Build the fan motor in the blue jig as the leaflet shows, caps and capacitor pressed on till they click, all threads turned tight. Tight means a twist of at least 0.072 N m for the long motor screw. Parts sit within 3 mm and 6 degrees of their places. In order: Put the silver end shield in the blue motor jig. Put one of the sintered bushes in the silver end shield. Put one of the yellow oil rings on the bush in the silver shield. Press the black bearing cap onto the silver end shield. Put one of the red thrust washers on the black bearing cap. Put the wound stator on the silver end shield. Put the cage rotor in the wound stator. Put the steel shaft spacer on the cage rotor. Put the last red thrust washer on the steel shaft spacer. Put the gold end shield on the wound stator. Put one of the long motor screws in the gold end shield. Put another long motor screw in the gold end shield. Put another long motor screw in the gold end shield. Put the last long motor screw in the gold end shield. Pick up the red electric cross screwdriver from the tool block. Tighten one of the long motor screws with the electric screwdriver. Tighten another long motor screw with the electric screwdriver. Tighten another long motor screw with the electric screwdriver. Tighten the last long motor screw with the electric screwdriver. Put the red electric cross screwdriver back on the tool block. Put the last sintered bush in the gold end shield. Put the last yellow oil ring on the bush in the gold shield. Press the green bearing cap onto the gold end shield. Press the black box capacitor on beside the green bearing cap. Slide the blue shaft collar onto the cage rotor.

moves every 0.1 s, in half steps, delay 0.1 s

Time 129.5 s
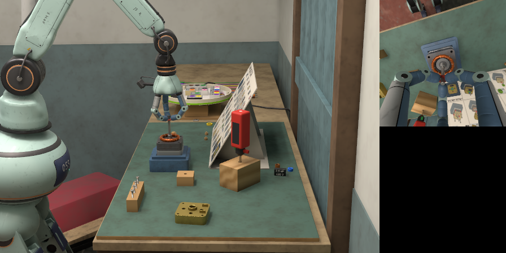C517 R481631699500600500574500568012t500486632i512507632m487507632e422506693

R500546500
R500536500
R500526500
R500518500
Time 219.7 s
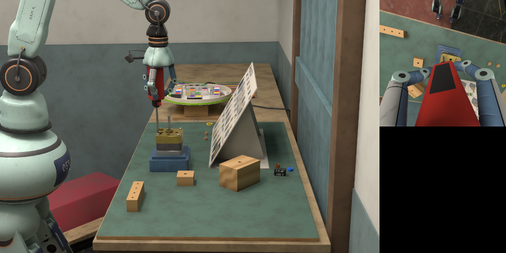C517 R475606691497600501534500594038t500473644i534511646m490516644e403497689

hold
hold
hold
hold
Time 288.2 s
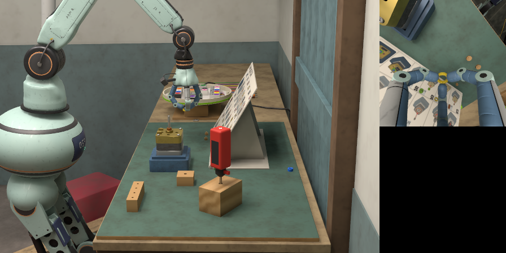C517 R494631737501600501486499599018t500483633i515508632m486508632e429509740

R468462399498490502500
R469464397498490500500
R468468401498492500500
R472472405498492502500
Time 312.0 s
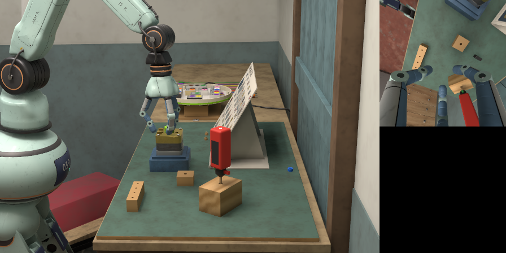C517 R484621647502600493599497486049t500468646i528516647m472516646e419506676

R577560511504526498500
R581562513504526500500
R581564513506526501500
R581564511506526499500
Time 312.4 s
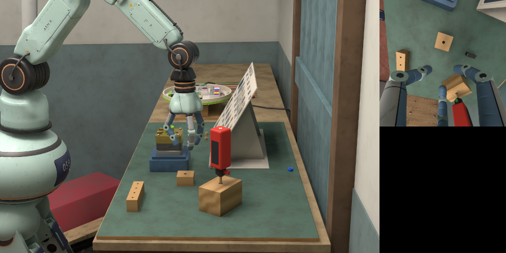C517 R501635649500600496595498468050t500467646i529516647m472516646e435519672

R579562511504526498500
R577560511504526498500
R565550510504522498500
R552540506502516498500
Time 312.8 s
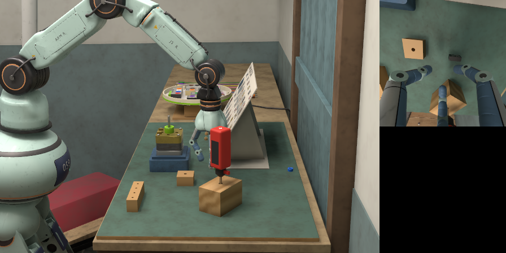C517 R518647652500600499587500451050t500467646i529516647m472516646e449535671

R536526503502512498500
R520516502
R508506501500502500500
R502502502500502500500
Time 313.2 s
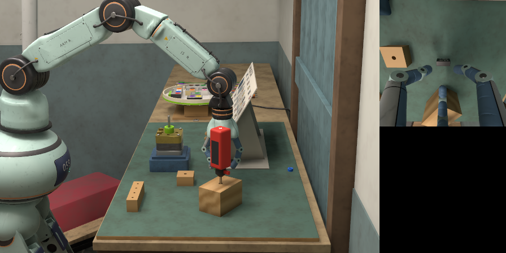C517 R523652652500600500584500446050t500467646i529516647m472516646e452541670

hold
R500500500
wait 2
R500510498
R500522496
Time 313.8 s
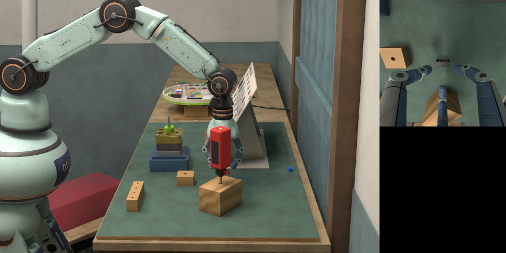C517 R523652652500600500584500445050t500467646i529516647m472516646e453541670

R502536496500502500500
R502540496
R500532498
R500520498
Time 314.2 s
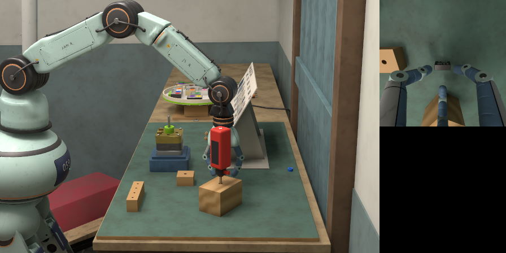C517 R523658652500600500583500445050t500467646i529516647m472516646e455545669

R500510500
hold
hold
hold
Rt500504500i495497500m504498500
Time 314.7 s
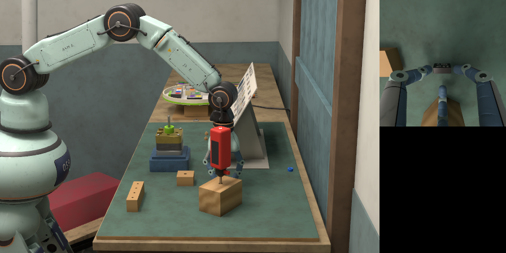C517 R523661652500600500583500445050t500467646i529516647m472516646e455547669

hold
hold
Rt500504500i495497500m504498500
Rt500499500i500500499m504498500
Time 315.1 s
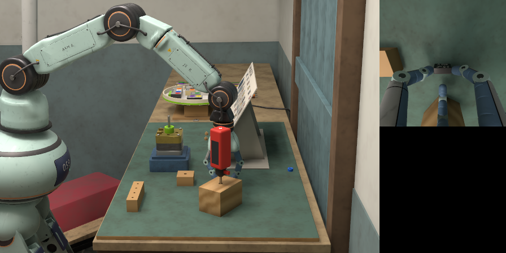C517 R523661652500600500583500445041t500471646i524514647m475514646e455547669

Rm504498500
Ri501500499m504498500
Rm504498500
Rm504498500
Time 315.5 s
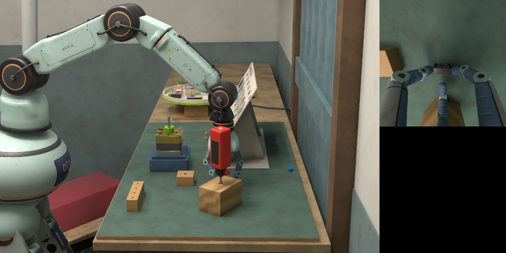C517 R523661652500600500583500445039t500469646i525515646m480512646e455547669

Rm504498500
Rm504498500
Rm504497500
Rm504497500
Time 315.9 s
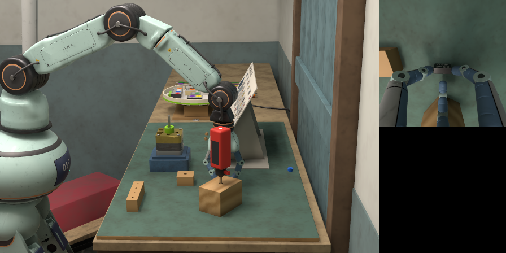C517 R523661652500600500583500445036t500469646i525515646m484509646e455547669

Rm504497500
Rm504498500
Rm504498500
Rm504498500
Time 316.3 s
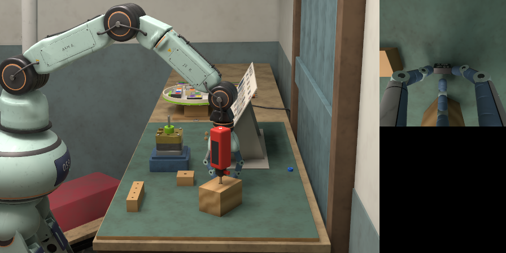C517 R523661652500600500583500445032t500469646i525515646m489507647e455547669

Rm504497500
Rm504497500
Rm505497500
Rm501500499
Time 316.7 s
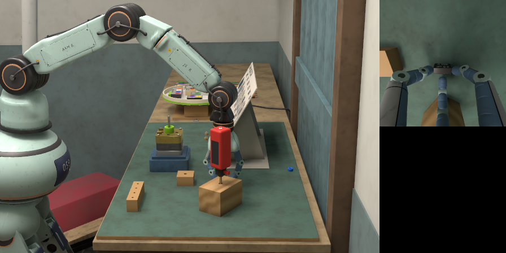C517 R523661652500600500583500445029t500470646i525515646m493504647e455547669

Rt500508497i490494496m510495493
Rt500504500i497498500m502499500
Rt500501500i499499500m501499500
Rt500508497i491492496m507496495
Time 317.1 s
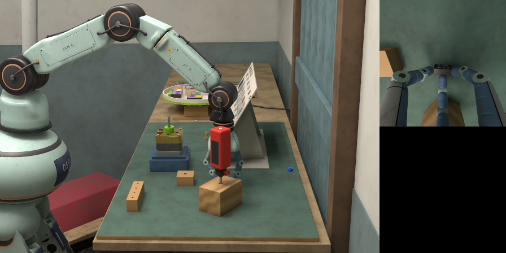C517 R523661652500600500583500445024t500471646i523515646m497502645e455547669

Rt500517493i480486489m518490485
Rt500520491i476484486m520488482
Rt500516494i480486489m515492489
R498492502500504500500t500512496i485488493m509495494
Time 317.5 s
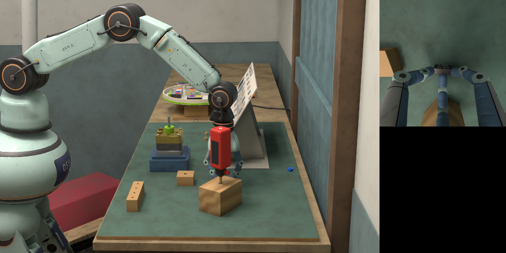C517 R523661652500600500583500445020t500473645i521514645m501499642e455547669

R494480503500508500500
R481468508500516500500t500513495
R462462517500528500500
R450460526500536500500i486487492
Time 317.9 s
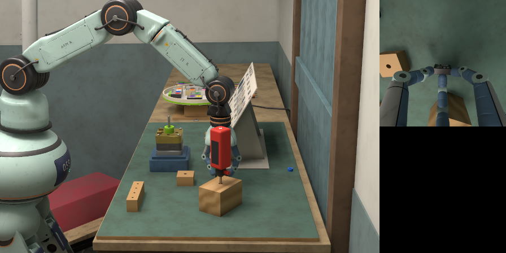C517 R519655654500600500575500434020t500472646i521514646m500499643e452539671

R445464529500536500500
R445466531500538500500
R445468531500538500500i486487492
R443468531502538502500m509496494
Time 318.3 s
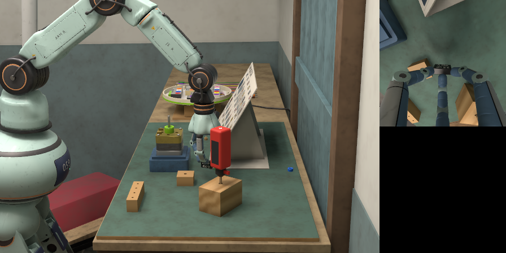C517 R507647660501600499554499416020t500472646i521514646m501499643e443526675

R443470531502536502500i486486492
R445470535500536500500t500514495i485485491m510495493
R447470538500536500500t500513495i486486492m509496494
R447468538502538502500
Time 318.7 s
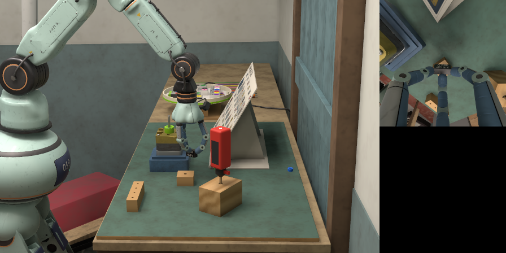C517 R495641668501600499529499404020t500472646i522513646m501499643e434516679

R447468538502538502500
R448470540500536500500m508496495
R450470542500536500500t500515494i485485490m509496493
R454470544502538502500t500513494i486485491m508496494
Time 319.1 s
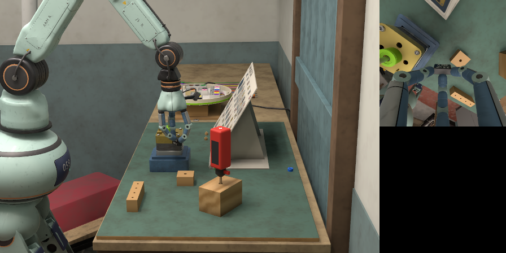C517 R483634676501600499501499400020t500472646i522513646m501499643e423508684

R456470546502538502500t500513495
R460470549502536500500m507497495
R463468553500538500500
R471472560500538502500
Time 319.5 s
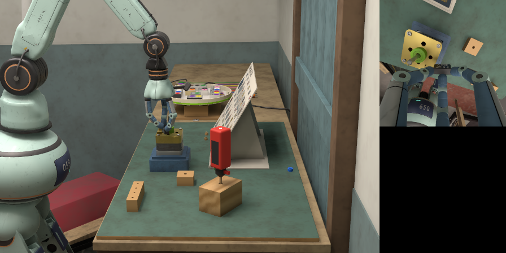C517 R474627687501600500473500404020t500472646i522513646m501499642e413502689

R479478562502536502500
R487492559502536500500
R496512548502532500500
R501526532502524500500
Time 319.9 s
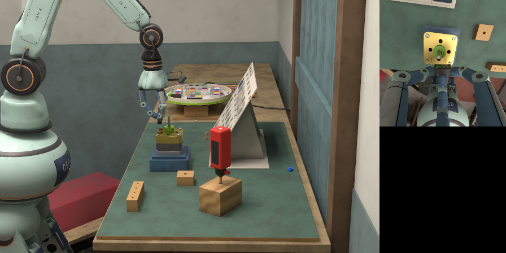C517 R471626699501600500449500414020t500472646i522513646m501499642e410500693

R503528512500514500500
R500520502500506500500
Ri486485491m506497496
hold
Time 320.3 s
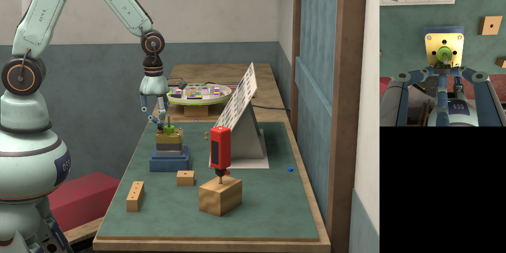C517 R471630701500600500443500418020t500472646i522513646m501499642e414502693

hold
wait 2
R500500498500498498500t500514494i486484491m506498497
R498502496499494494500
R497502494499494494500
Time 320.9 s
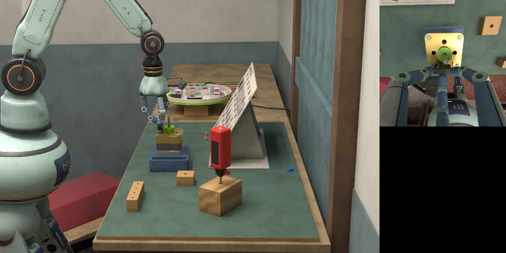C517 R471630701502600500444501417020t500472646i522513646m500499643e413502693

R496502496498494496500
hold
hold
hold
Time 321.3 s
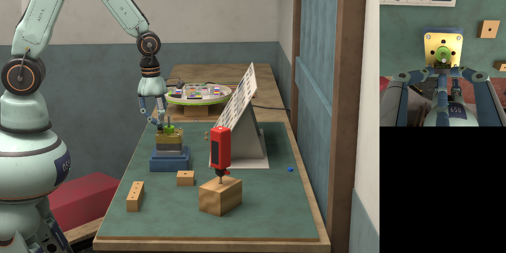C517 R471630700504600499447501415020t500472645i522512646m501499643e412501693

hold
Rt500515494m505498497
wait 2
R500500498500502504500
R500500498497502508500
R500504500
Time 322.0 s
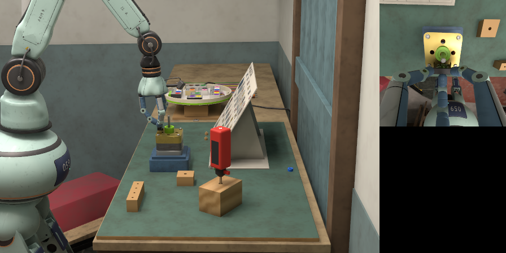C517 R471630700501600498446499416020t500472645i522513646m501499643e413502693

R500510500i485484490m504499498
R500514500
R500518500t500516494i484483490m505498497
R500522498t500518493i482482488m508496495
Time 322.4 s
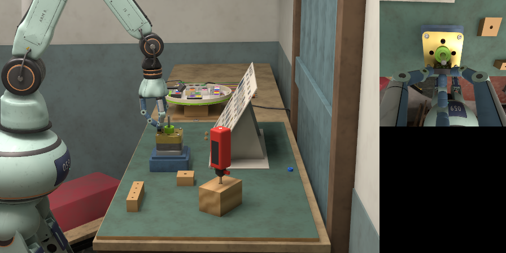C517 R471632700501600498446499416020t500472645i522512645m500499643e415503694

R500524498t500520491i480480486m510495493
R498518500t500521491i478480485m511495493
Rt500518492i477486487m517490484
Rt500518493
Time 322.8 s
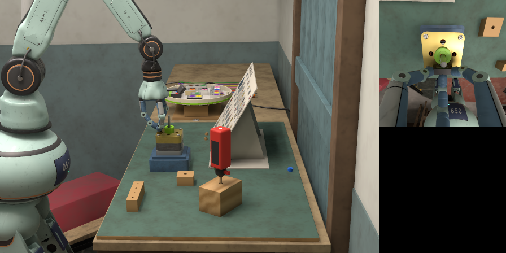C517 R471634700502600498446499416020t500473644i522513645m502499642e416503694

hold
Rt500514495i482489492m513493490
R500506500t500505499i494496498m504497498
R500498500t500499500i501500500m499501501
R502498498t500497500i503501500m497502501
R502498498t500495500i504502500m495502500
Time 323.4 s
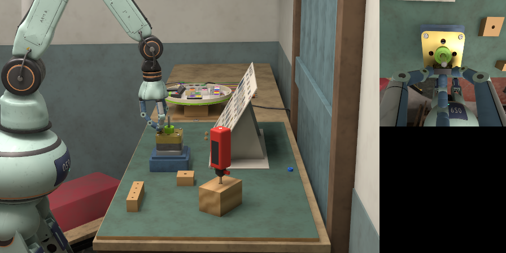C517 R470633700501600498446499416022t500471645i523515645m501500642e416503694

R500488500t500490500i508503500m478512502
R500478500t500490501i507503501m472516503
R500478500t500496501i502500501m477514503
R498482500t500503501m487508502
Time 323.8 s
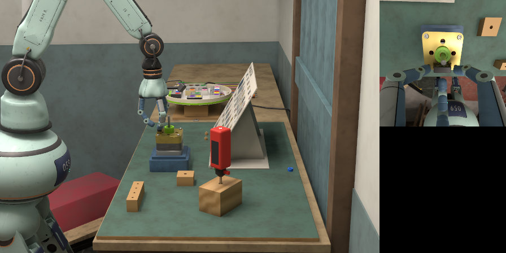C517 R471630700501600498446499416048t500461646i530517646m480511645e413502693

R500490500t500506501
Rm498501501
R500500500
hold
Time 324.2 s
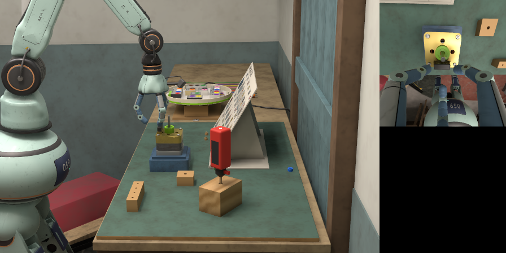C517 R471629700501600498446499416049t500467647i528516646m472516646e412501693

Rm499500500
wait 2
Rt500505500i496498500m504498500
hold
Rt500505500
Rt500505500i496498500m504498500
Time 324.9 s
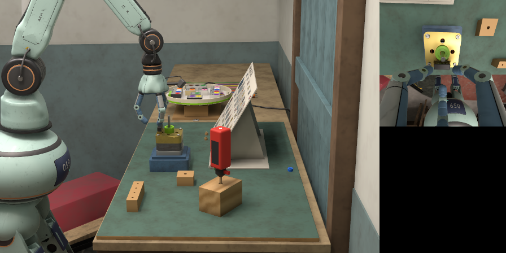C517 R471629700501600498446499416042t500471647i525515646m474515646e412501693

Rt500505500i497498500m504498500
Rt500505500i497498500m504498500
Rt500505500i496498500m504498500
Rt500505500i496498500m504498500
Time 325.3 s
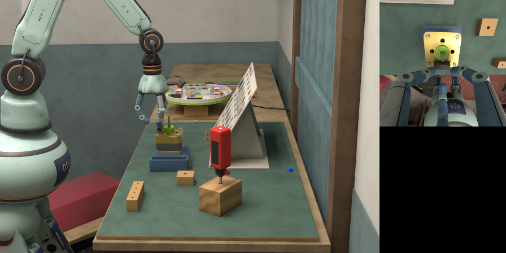C517 R471629700501600498446499416033t500477647i522513646m479513646e412501693

Rt500505500i496498500m504498500
Rt500505500i496498500m504497500
Rt500505500i496498500m504497500
Rt500505500i496498500m504497500
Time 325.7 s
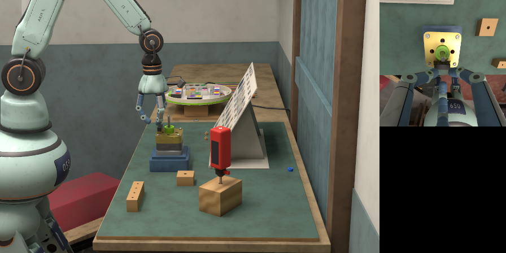C517 R471629700501600498446499416022t500483647i517510646m483510646e412501693

Rt500505500i496497500m504498500
Rt500505500i496497500m504498500
Rt500503500i496497500m504498500
Ri496498500m504498500
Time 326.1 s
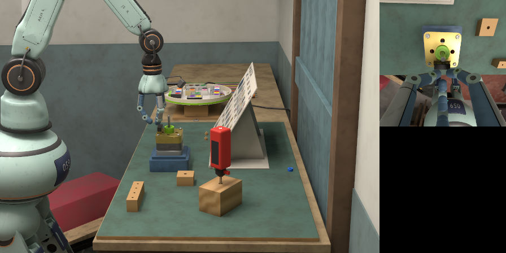C517 R471629700501600498446499416011t500489647i513507646m487507647e412501693

Rt500501499i499500499m501499499
Rt500506497i493496496m507496496
Rt500500501i498499500m502499500
Rt500505498i493496497m507496497
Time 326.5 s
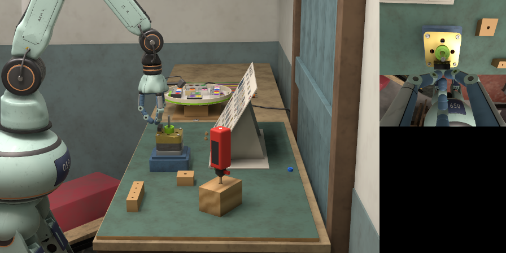C517 R471629700501600498446499416002t500493645i508505645m492505645e412501693

Rt500505497i493496496m507496496
Rt500498500i501500501m499500501
Rt500497501i502501502m498501502
R501496494500496500500
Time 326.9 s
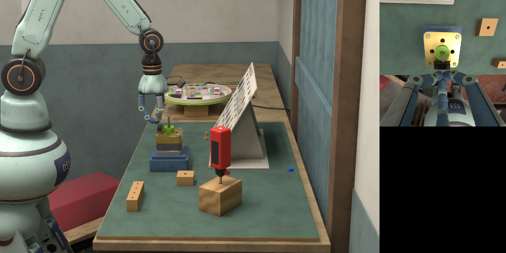C517 R471629700501600498446499416002t500491646i508505646m492504646e412501693

R502488482502488498500
R505482468502478494500
R510478459503470492500
R516480457505466490500
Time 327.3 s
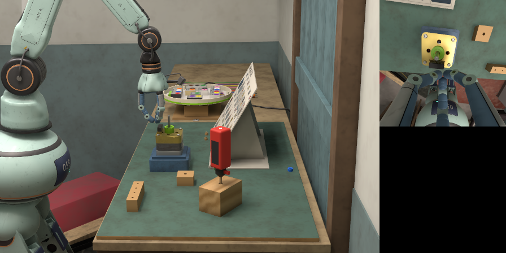C517 R472625694504600500459502409004t500490646i509505647m491505647e409500691

R524486458505464490500
R533494461503464490500
R541500465501464490500
R547506470501464488500
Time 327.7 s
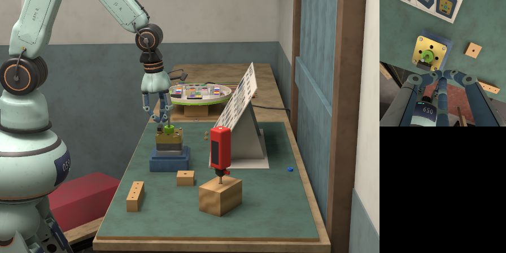C517 R479623685511599505486507401004t500490646i509505647m491505647e410500687

R551512470501464488500
R555514471499464488500
R555514473499464488500
R553514472499464486500
